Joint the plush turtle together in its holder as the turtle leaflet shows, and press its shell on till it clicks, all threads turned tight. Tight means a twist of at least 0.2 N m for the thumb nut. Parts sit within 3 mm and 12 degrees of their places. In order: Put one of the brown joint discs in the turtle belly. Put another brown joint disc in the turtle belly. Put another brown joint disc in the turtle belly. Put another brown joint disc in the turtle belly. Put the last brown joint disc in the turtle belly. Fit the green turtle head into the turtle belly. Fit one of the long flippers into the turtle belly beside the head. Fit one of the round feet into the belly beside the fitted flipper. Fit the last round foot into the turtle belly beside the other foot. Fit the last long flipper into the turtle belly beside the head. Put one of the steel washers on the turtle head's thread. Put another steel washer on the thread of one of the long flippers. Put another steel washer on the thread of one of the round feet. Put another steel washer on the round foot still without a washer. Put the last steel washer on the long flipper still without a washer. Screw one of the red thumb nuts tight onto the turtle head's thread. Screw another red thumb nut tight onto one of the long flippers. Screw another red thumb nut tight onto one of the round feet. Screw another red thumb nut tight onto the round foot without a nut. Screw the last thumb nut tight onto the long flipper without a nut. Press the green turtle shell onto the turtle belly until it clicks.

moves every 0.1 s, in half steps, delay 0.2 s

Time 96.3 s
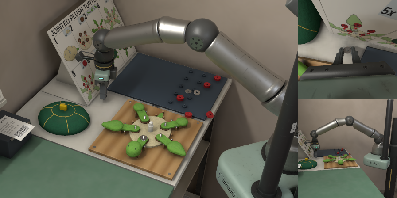C537 R484769609500600500508500600022e559677570

R565474432
R568482429
R568480427
R568482427
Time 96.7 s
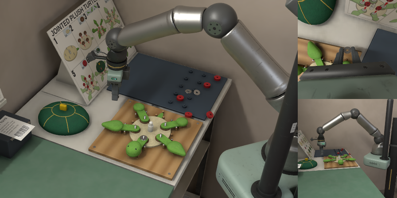C537 R498762595499600500508500600022e570660561

R568482429
R568482429
R568482429
R566482430
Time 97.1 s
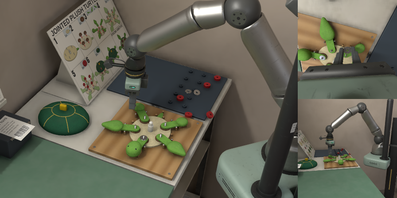C537 R513758579499600500508500600022e583648553

R566482430
R566490430
R561502434
R540524456
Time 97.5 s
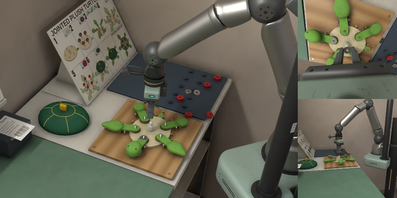C537 R528755563499600500508500600022e596639545

R519540481
R505530496
hold
R500500500
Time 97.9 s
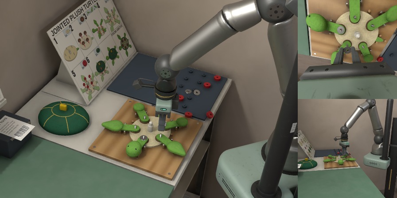C537 R533761557500600500508500600022e597639544

hold
R500502500
R498518501e485504495
R498532501
R498532501
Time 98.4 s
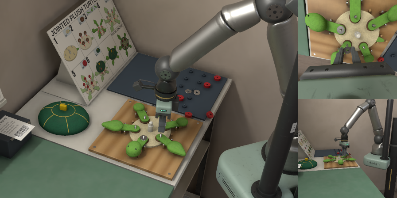C537 R533761557500600500508500600022e595640543

R501524502
R500512500
hold
hold
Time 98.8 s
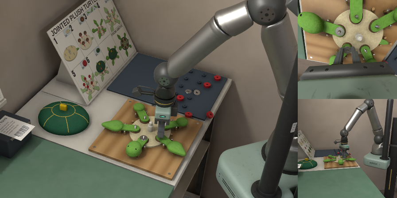C537 R533768557500600500508500600022e592641544

R500508500
R500514500500500500510
R500510500
hold
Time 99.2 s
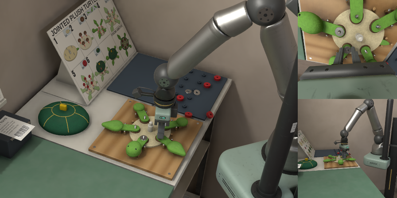C537 R533769557500600500508500600032e590642544

hold
hold
hold
R500472500500498500505
R499442504496492501500
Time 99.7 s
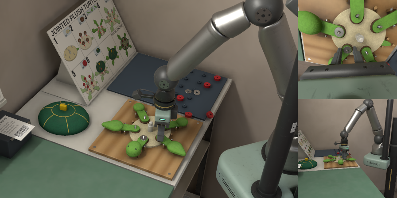C537 R533770557500600500508500600032e590642544

R498426520487474507500
R496432542481454511500
R497464571478444516500
R496500591477444519500
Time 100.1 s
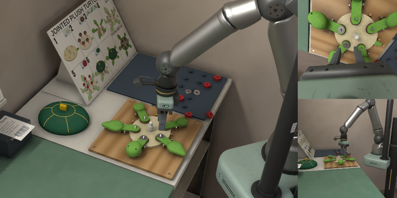C537 R533756562496600491488508599037e601638548

R497520601478444521500
R497520601479444524500
R499518600481446530500e486536592
R497520601483448531500
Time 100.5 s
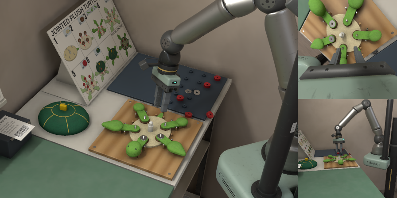C537 R532757583488595471446518582037e598643565

R497520601484448533500
R497524594485450535500
R498536560489460529500
R495544523493474522500
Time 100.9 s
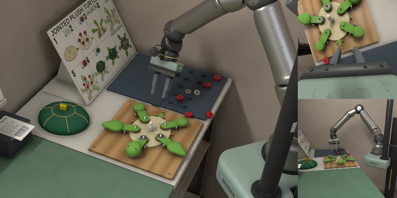C537 R532762605480586453415509553037e597654587

R495530504496486512500
R498510501499496504500
R499502498
hold
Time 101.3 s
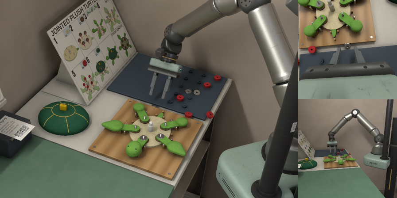C537 R531768608478582447409502541037e597661596

hold
hold
R497516491502500499500
R491532482506500498500
R491534480
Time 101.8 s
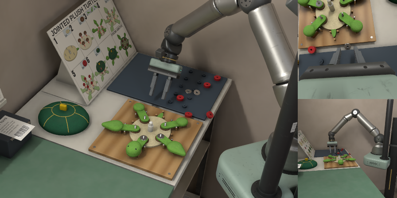C537 R531768608478582448409502541037e596661595

R494526483
R497516492
hold
R500502500500500500463
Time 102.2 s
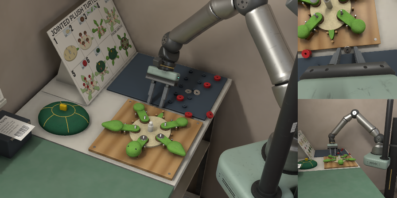C537 R529775604479584449409502541037e594663596

hold
hold
hold
hold
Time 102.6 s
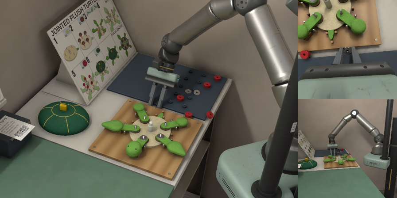C537 R529775604479584449409501541024e594663596

hold
R506480511
R511460519502500499500
R516446509515500495500
R517446483526500489500
R516462448531500487500
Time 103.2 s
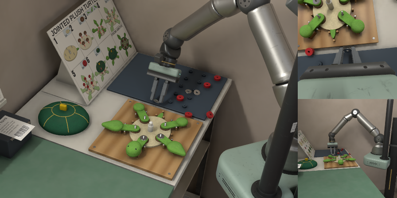C537 R531768606480586453409501541023e597657592

R514480425531500487500
R512486413531500487500
R512486413531500485500
R512486413531500485500
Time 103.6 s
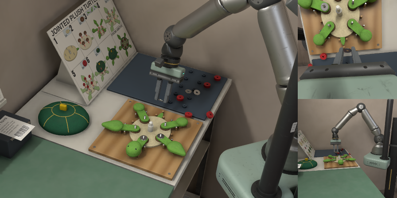C537 R534762591489596475409500542023e599645571

R511488418530498487500
R509496435524498489500
R504506456516500492500
R501508478
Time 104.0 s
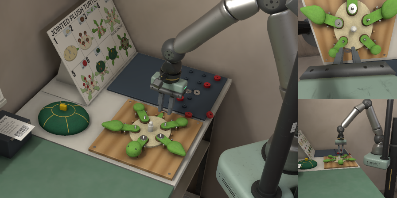C537 R537760573499600498409500541023e600639555

R502502493502500499500
hold
hold
R499510498511500496500
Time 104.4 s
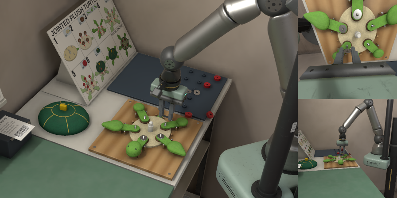C537 R537761571500600500409500541022e599639553

R497520497521500493500
R497524497521500493500e467512473
R500524500517500494500
R499522498509500497500
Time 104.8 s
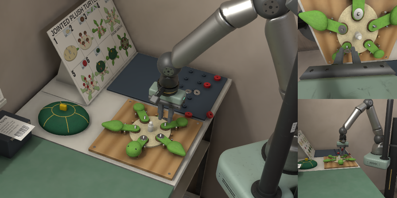C537 R537764571504599511409499541022e595640549

R500516500
R500512500
hold
R500500500
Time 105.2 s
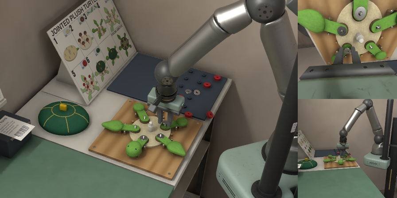C537 R537768571506599515409499541022e591642548

hold
R500498500
R497492499497500503500
R497488499494500506500
R497490499491500512500
